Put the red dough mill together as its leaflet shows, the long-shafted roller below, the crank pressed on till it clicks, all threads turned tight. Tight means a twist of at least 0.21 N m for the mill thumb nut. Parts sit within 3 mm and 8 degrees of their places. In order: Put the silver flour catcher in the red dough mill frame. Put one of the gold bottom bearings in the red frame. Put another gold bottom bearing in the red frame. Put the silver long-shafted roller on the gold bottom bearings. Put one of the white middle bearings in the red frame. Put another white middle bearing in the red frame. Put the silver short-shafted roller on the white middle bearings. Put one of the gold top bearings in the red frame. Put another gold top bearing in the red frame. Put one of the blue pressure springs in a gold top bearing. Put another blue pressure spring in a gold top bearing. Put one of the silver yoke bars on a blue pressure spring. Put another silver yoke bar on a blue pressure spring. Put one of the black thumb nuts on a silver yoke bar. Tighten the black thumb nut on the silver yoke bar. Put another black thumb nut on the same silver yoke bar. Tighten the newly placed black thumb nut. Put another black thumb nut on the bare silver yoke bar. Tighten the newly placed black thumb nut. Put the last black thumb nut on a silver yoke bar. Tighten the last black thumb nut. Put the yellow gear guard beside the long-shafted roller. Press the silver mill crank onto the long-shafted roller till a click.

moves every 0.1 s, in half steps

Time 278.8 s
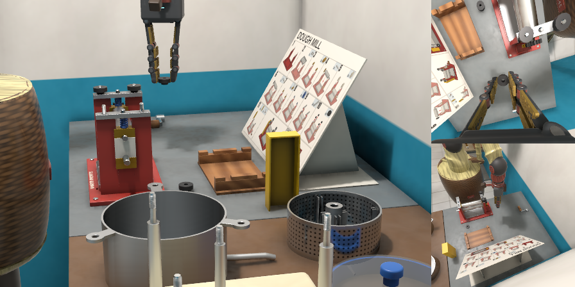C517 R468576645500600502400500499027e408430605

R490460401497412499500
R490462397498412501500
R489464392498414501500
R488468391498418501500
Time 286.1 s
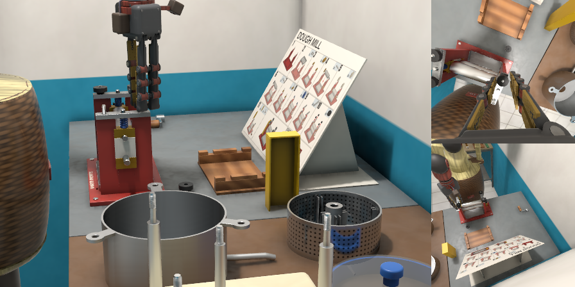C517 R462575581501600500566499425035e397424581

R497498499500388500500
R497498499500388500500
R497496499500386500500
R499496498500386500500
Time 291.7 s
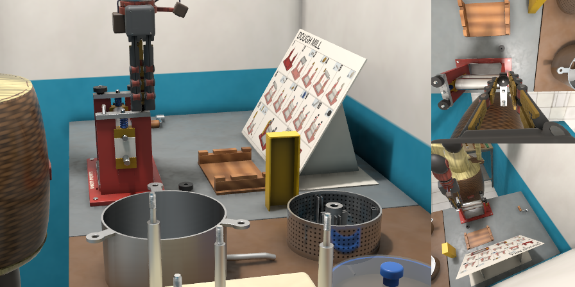C517 R462575581500600500519500402030e397423581

R499496498
hold
hold
hold
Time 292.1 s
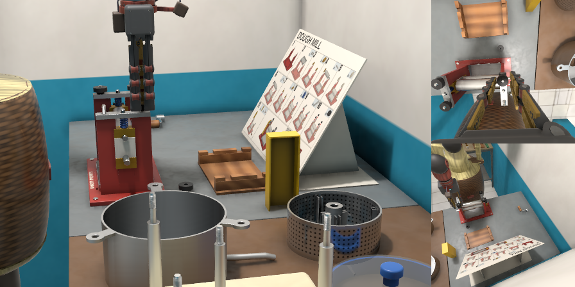C517 R462575581500600500518500402035e398424581

hold
R497498499500454500500
R499498498500408500500
R499498498500388500500
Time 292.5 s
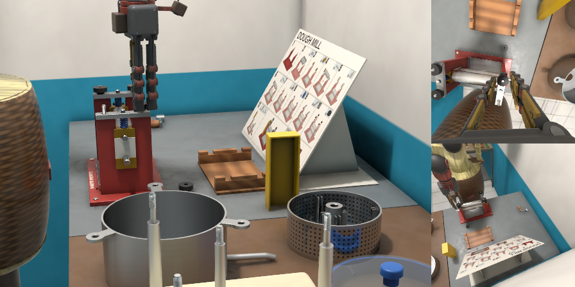C517 R462575581500600500549500413035e398424581

R499496498500388500500
R497496499500388500500
R497498499502388499500
R497498499502386499500
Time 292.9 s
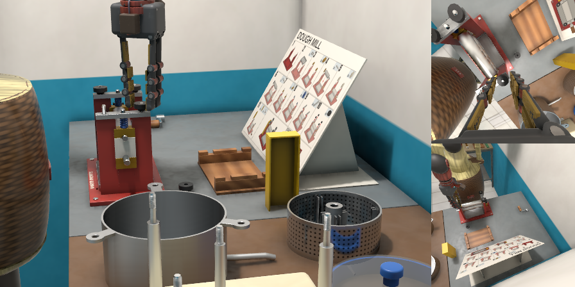C517 R462575581500600500597499477035e398423581

R499498498500386500500
R499496498500388500500
R499496498500388500500
R499496498500388500500
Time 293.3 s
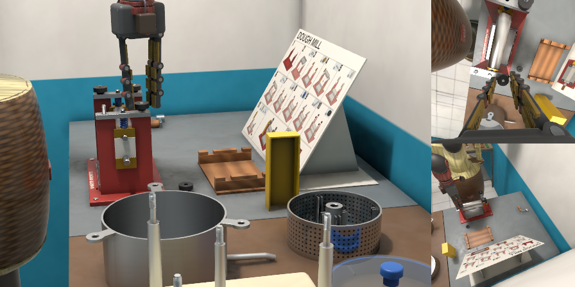C517 R462575581501600500582500557035e397423581

R497498499500388500500
R497498499500388500500
R497498499502386499500
R500498500502386499500
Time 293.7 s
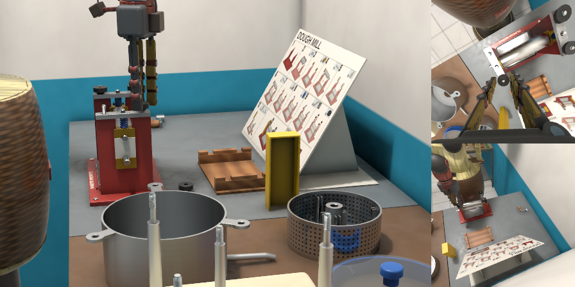C517 R462575581501600500513500599035e397423581

R499498498499388498500
R499496498499388498500
R497496499500386500500
R499498498500386500500
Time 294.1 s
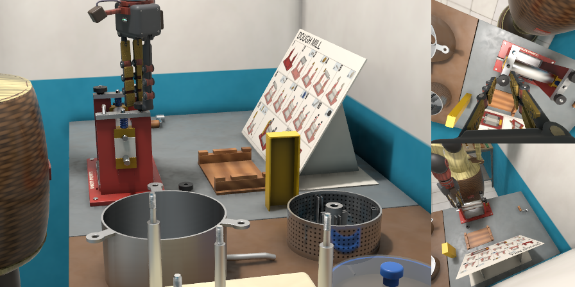C517 R462575581501600501435500576035e397423581

R499498498500388500500
R497498499500388500500
R497496499500388500500
R497498499499388498500
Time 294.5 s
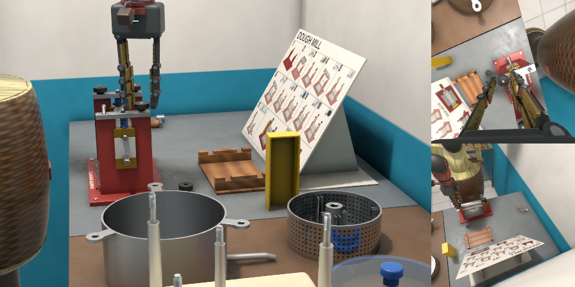C517 R462575581500600501400500503035e398424581

R497498499499388498500
R497498499500386500500
R499496498500386500482
R499496498500388500500
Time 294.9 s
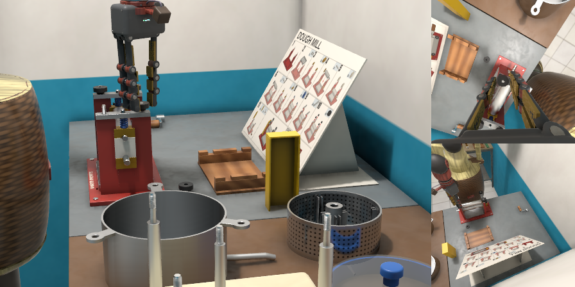C517 R462575581500600500431500427035e398424581

R497498499500396500500
R497498499500434500500
R497498499500482500500
R496496498500542500500
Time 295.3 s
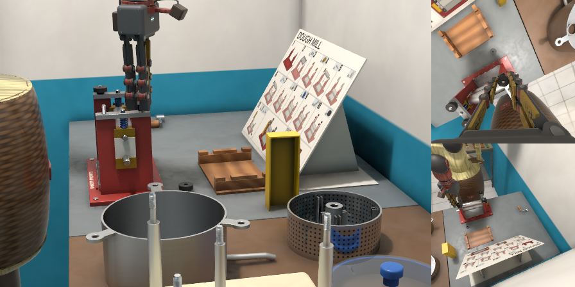C517 R462575581500600500473500404028e398424581

R496496498500590500500
R498496497500612500500
R498496497500614500500
R498496497500614500500
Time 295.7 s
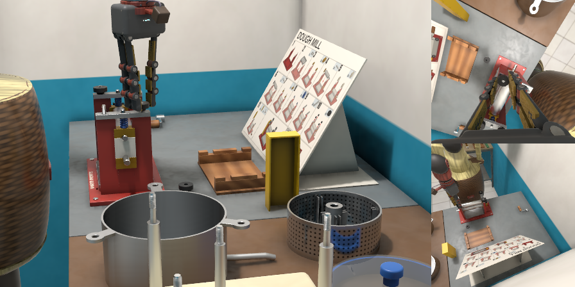C517 R462575581500600500416500445027e398424581

R498496497500616500500
R498496497500616500500
R497496499500614500500
R497496499500614500500
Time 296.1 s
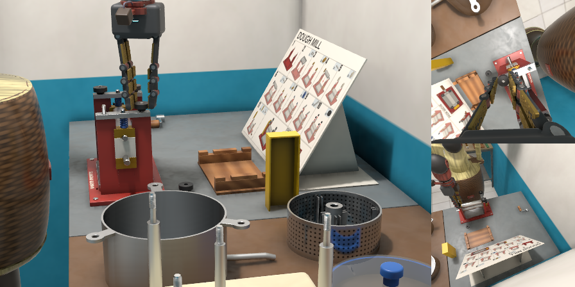C517 R462575581500600500403500526027e398424581

R497496499502614499500
R499496498502614499500
R499496498500614500500
R499496498500614500500
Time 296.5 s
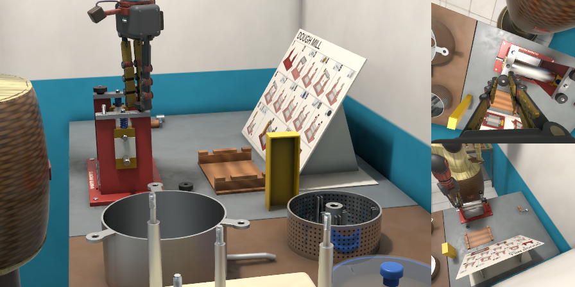C517 R462575581501600500455500589027e397423581

R499496498500612500500
R500496500500612500500
R500496500500612500500
R500496500500614500500
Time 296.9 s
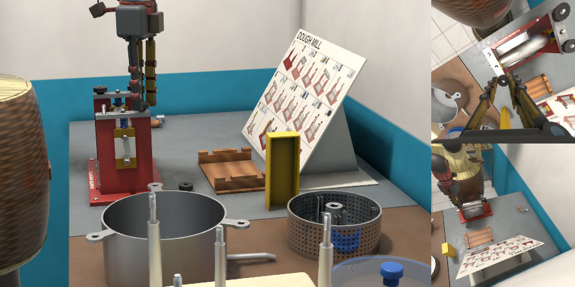C517 R462575581501600500536500593027e398423581

R502496499500614500500
R501496497500612500500
R501496497500612500500
R501496497500614500500
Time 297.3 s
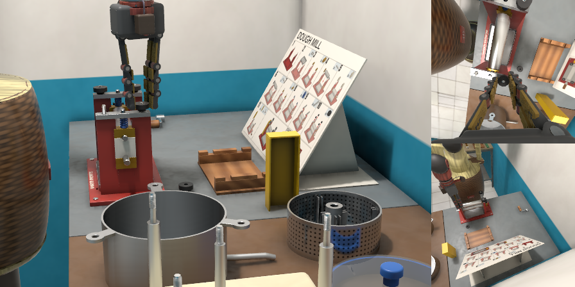C517 R462575581500600500593500536027e398424581

R501496497500614500500
R501496497500612500500
R501496497500612500500
R501494497500614500500
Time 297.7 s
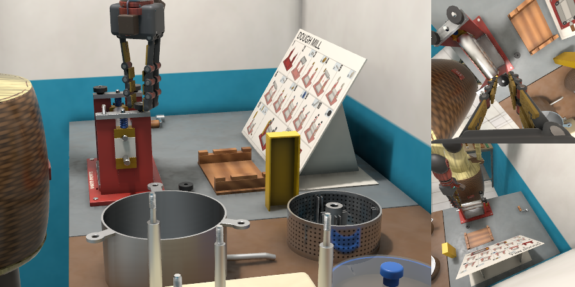C517 R462576581501600500589499455027e398423581

R500494496500614500510
R500494496500612500508
R500494496500604500500
R500494496500568500500
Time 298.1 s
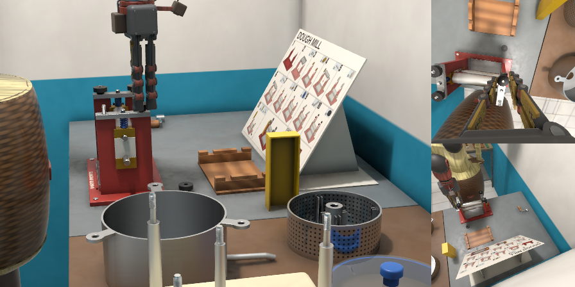C517 R462575581501600500529500404033e397423581

hold
hold
Re498512501
hold
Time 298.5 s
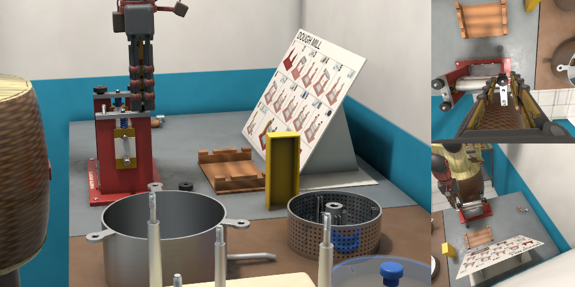C517 R462575581501600500518500402035e397424581

R497498499500500500500
hold
hold
hold
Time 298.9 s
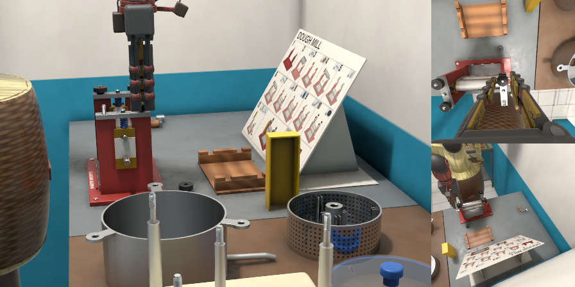C517 R462575581500600500518500402035e397424581

R497498499500454500500
R497498499500408500500
R497496499500388500500
R497496499500386500500
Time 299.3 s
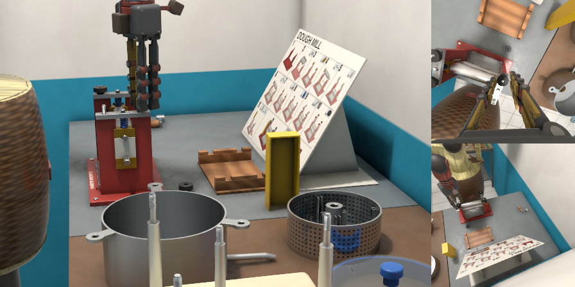C517 R462575581500600500566499425035e397424581

R499498498500388500500
R499498498500388500500
R499498498500388500500
R497496499500386500500
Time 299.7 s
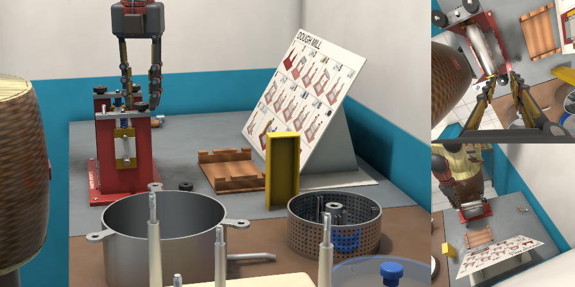C517 R462575581501600500600499498035e397424581

R497496499500386500500
R497498499500388500500
R499498498500388500500
R499498498500388500500
